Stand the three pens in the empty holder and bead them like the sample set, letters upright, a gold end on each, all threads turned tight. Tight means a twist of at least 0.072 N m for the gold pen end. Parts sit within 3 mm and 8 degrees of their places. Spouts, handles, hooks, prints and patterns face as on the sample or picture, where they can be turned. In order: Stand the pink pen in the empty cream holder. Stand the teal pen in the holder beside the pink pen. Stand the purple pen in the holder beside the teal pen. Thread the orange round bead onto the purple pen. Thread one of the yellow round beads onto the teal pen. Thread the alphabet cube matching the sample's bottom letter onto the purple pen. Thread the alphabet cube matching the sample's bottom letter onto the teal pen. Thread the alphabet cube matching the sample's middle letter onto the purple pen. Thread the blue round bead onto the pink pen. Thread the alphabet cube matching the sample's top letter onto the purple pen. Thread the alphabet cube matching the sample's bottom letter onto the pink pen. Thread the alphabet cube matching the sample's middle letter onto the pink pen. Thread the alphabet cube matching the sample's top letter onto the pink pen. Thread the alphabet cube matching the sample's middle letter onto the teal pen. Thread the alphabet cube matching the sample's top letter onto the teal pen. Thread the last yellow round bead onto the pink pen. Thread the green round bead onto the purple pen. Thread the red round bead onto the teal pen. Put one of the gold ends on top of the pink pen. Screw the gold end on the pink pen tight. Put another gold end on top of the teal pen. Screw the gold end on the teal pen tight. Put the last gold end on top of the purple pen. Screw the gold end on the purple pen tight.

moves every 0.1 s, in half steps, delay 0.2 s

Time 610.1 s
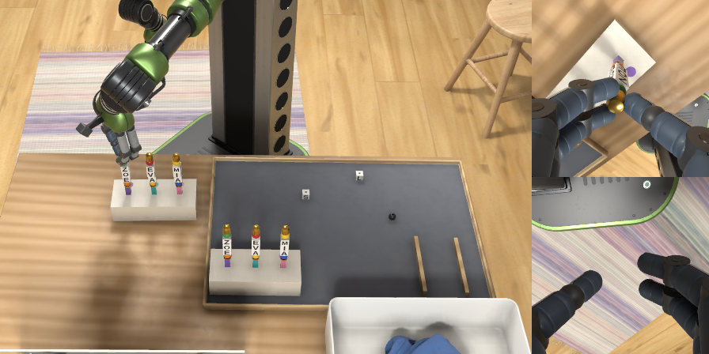C547 R428865716499600500438500421027t500477645i512522647m488522647e426729728 L434779533501600500442500581003t500510645i512490646m488489646e482707595

L500498502502538500500t500501500i500499500m500499500
L500500502500474500500t500502500i500498500m500498500
L500500500498422500500t500503500i500497500m500497500
L500502500498390500500
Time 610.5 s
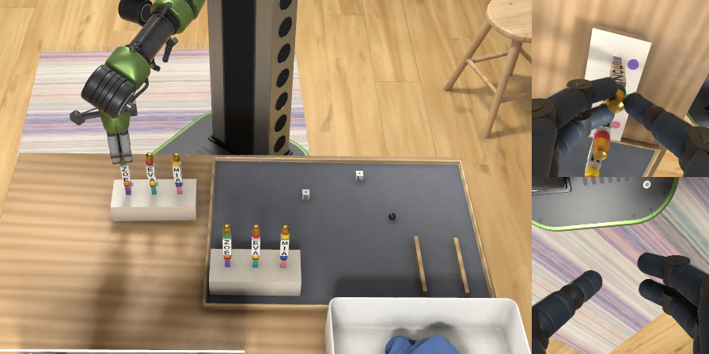C547 R428865716499600500438500421027t500477645i512522647m488522647e426729728 L434779533501600501481499598006t500512645i512489646m488488646e476698588

L498500500498380500500m500498500
L498500500500378500500t500501500i500498500
L498500500500378502500t500502500
L500502500500378502500
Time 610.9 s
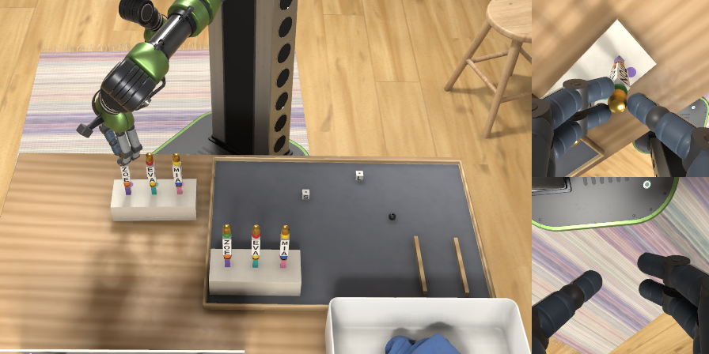C547 R428865716499600500438500421027t500477645i512522647m488522647e426729729 L434779532501600500425501566011t500514645i512487646m488486646e483707596

L500500500498378500500
L500500500498378500500m500499500
L500500500498378500500
L502502500498378502500
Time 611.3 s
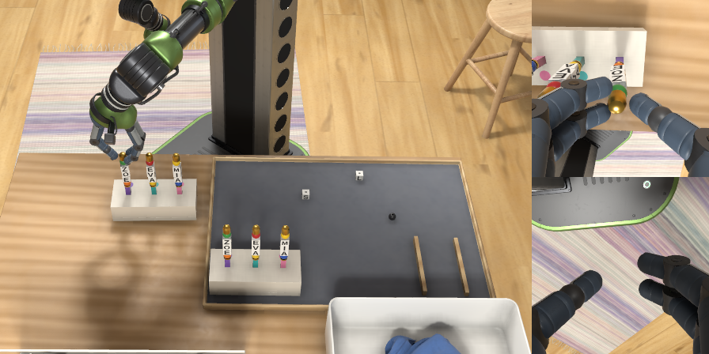C547 R428865716499600500438500421027t500477645i512522647m488522647e426729728 L434779532502600501400502495013t500516645i512485646m488485646e489717608

L500500498498386502500t500497500i500503500m500503500
L500500500498424502500i500504500m500504500
L498502500498474500500t500496500
L499504504500536500500t500496500i500504500m500504500
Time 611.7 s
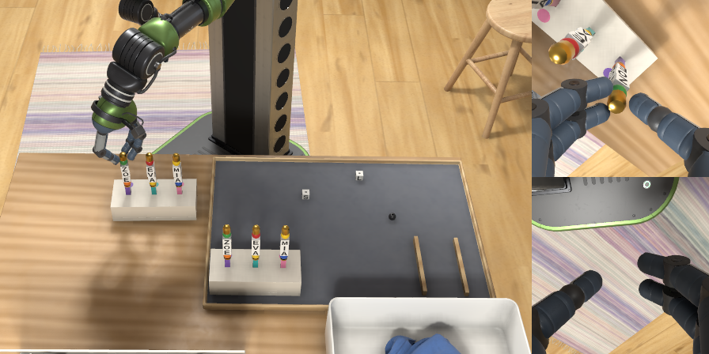C547 R428865716499600500438500421027t500477645i512522647m488522647e426729728 L434779531501600501429501429012t500515645i512486646m488486646e490721617

L499502504500582500500i500504500m500504500
L501502504500608500500t500501500i500499500m500500501
L499502504500618502500t500498499i500502499m500502499
L499502504502620502500t500494497i500504498m500504498
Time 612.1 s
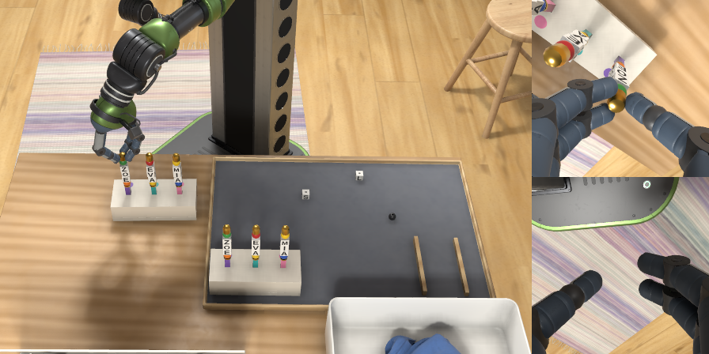C547 R428865716499600500438500421027t500477645i512522647m488522647e426729728 L434779532501600501414501448006t500512645i512489647m488489647e490721616

L499500504502620502500t500492496i500506497m500505497
L499500504502618502500m500504498
L501500504502618502500t500493498i500507498
L501500504502618500500
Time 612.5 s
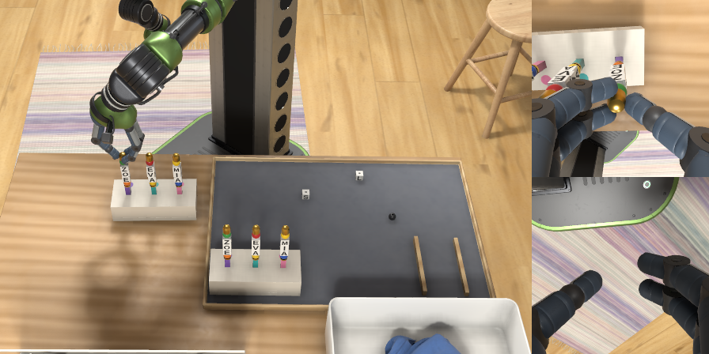C547 R428865716499600500438500421027t500477645i512522647m488522647e426729728 L433779532501600500402501520004t500511644i512489646m488490646e488716607

L503498505502618500500
L503500505502618500500
L504500503502612500500t500495498i500505498
L501498504502578500500t500496498i500503498m500503499
